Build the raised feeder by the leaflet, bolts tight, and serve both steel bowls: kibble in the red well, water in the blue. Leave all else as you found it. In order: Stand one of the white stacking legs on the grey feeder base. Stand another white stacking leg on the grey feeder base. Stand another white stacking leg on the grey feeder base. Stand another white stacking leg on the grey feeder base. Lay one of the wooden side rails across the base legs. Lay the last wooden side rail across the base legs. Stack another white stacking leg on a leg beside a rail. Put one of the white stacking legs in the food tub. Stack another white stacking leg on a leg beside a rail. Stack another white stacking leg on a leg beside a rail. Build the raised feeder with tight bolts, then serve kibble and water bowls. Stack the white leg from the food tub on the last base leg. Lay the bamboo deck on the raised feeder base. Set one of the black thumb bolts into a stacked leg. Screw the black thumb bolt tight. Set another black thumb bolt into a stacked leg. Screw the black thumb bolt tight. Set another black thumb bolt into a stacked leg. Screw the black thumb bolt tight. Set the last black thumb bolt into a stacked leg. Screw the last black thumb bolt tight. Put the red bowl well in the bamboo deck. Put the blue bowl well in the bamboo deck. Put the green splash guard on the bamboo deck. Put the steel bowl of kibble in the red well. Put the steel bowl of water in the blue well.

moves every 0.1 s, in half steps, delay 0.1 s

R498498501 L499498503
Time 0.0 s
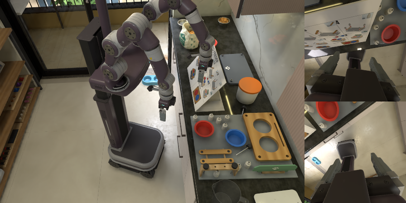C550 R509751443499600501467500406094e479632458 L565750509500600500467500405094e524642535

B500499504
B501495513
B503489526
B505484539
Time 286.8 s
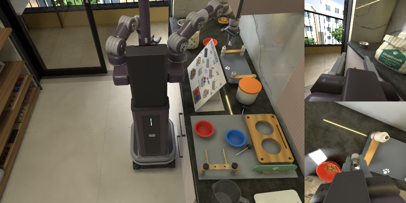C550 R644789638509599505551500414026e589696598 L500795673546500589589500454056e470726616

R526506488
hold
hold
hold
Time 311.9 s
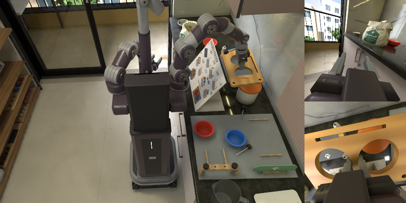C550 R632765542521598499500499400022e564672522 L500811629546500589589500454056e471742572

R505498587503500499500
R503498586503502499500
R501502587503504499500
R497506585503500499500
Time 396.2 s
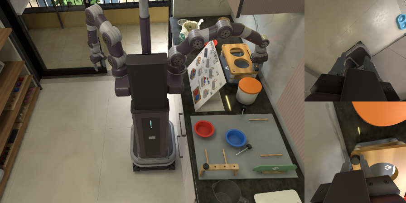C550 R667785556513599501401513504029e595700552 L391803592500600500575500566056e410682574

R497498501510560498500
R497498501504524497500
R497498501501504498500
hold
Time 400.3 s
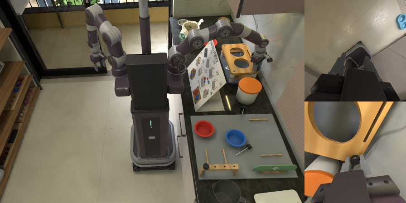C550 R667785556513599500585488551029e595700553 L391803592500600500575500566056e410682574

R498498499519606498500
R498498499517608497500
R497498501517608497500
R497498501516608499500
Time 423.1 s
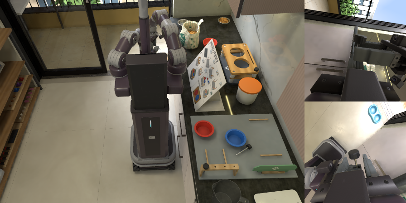C550 R490819668500600500547501588046e508717617 L500817668547500588504400498005e471748612

R509438491503516504500
R511440490506530507500 L499496497506500507500
R514446489508544511500 L501498498510500520500
R518452486509554513500 L501498498522500539500
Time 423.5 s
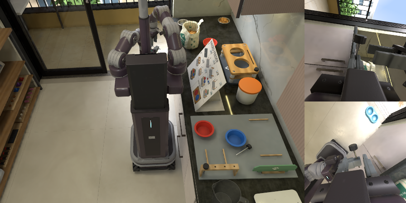C550 R492807667497600503557500582046e511707613 L500817668547500588506400496005e471749612

R520452485512556512500 L499498497533500557500
R522450486513556510500 L499498497537500571500
R522450486514556509500 L498498499541500577500
R519456487513550506500 L498498499543500578500
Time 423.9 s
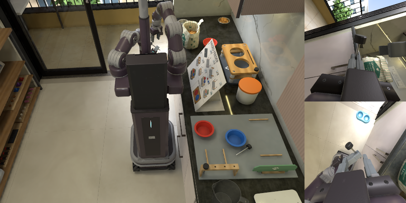C550 R496797665491599514585500553046e516696605 L501817668547500588543413477005e471749612

R515468492509536504500 L499498497543498578500
R509482495505520503500 L499498497542498575500
R504492497 L500498500540500574500
L500498500535500563500
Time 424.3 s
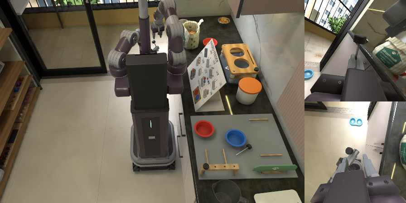C550 R499790664493597523596500528046e518689598 L500817668547499588581460457005e471749612

L498498499525500545500
L499498497514500527500
hold
hold
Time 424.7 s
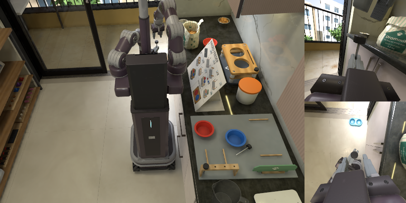C550 R500790664493597523596500527046e518689598 L500817668547500588588499453005e471749612

hold
R496514500501500498500
R493530501
R492544503501502498500
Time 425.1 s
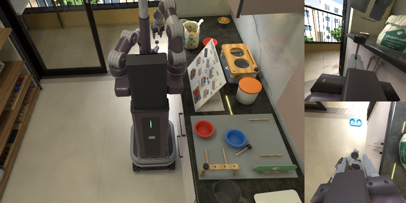C550 R499791664493597524596500528046e517690599 L501817668547500588588500453005e471749612

R493544506
R496542505501500498500
R497532505
R498518504
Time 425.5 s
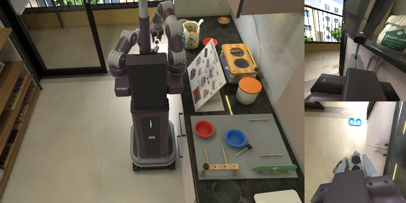C550 R498800665495597524596499527046e515695603 L501817668547500588588499453005e471749612

hold
hold
R499496497500500500460
R499498497500500500460
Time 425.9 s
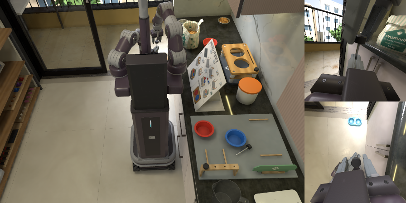C550 R498803666495597524596498527046e515697605 L501817668547500588588499453005e471749612

R499498497500500500468
L501498498502500501500
hold
hold
L500496500502500501531
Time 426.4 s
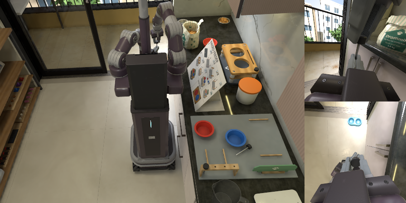C550 R498803665495597524596498527028e515697605 L500817668547500588588499453005e471749612

R498494499
R501474498 L499498497
R502450496
R511430492500502500500 L499498497
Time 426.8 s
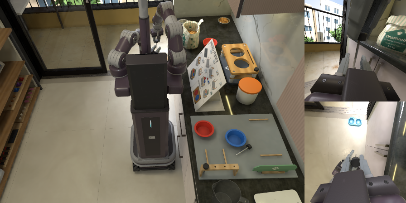C550 R498800666495597524596498527028e515696604 L501817668547499588588500453036e471749612

R525422485500504500500
R554436470500510500500
R582454457498514499500
R599466449498518499500
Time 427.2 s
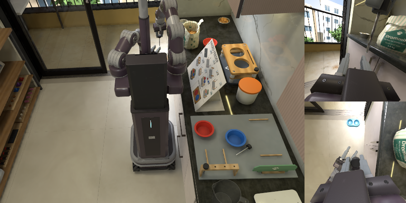C550 R506786661495597525597499522028e520687596 L500817668547499588588500453036e471749612

R602470448499520497500
R603472447499522497500
R601470446499524497500e535468454
R601468441498528499500
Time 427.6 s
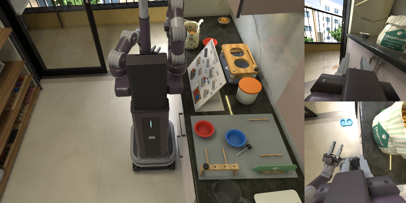C550 R527780651499597525600499508028e529679585 L501817668547499588588500453036e471749612

R595466439498530499500
R590464432499532497500
R586460425497534496500
R586458425496536498500
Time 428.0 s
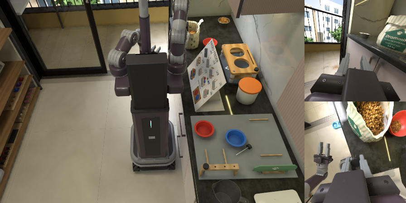C550 R547772639504597525599499486028e534673572 L501817668547499588588500453036e471749612

R587458428498538499500
R589458433499538497500
R589456438499538497500
R591454443498540499500
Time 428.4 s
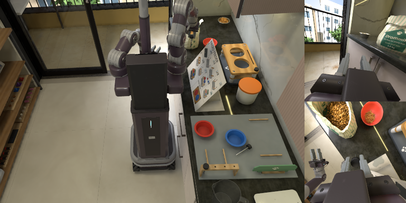C550 R566764625510597523592500461028e535670560 L501817668547499588588500453036e471749612

R595452443498540499500
R595452443499538497500
R595452443499538497500
R595452443499538497500
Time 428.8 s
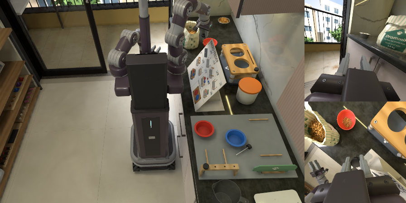C550 R586754614515597520578501437028e535669555 L501817668547499588588500453036e471749612

R592456441499536497500
R575470436499536497500
R556484427499536497500
R536500420498538499500
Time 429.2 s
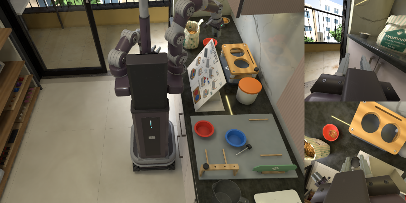C550 R603747602520597516559501419028e538668555 L501817668547499588588500453036e471749612

R520512415498538499500
R514518414498540499500
R512520413498540499500
R512520413498542499500
